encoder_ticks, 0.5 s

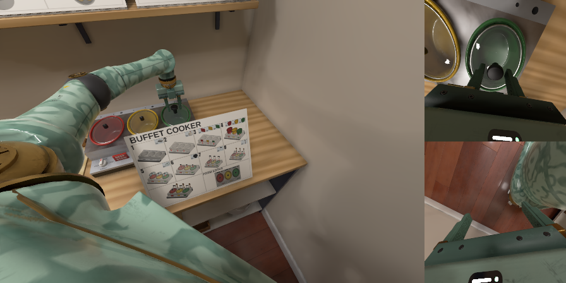R joints 29 29 -128 53 -118 20 -128, 84 -324 558, -26 0 -97, -1 100 0, 110. L joints 74 53 -74 56 111 -101 83, 530 496 1005, 0 0 -100, 77 -64 0, 44. Torso joints 428. Base. Head 30 50. Camera 105 39 1461, 56 32 -77, 50 -87 0
2374,2377,590,2646,710,2278,592,110,2893,2653,1209,2684,3315,896,2992,44,428,0,0,2048,2390,2617

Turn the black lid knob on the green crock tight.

2373,2376,589,2643,715,2277,588,110,2936,2655,1123,2673,3354,933,3691,44,429,0,0,2048,2390,2617
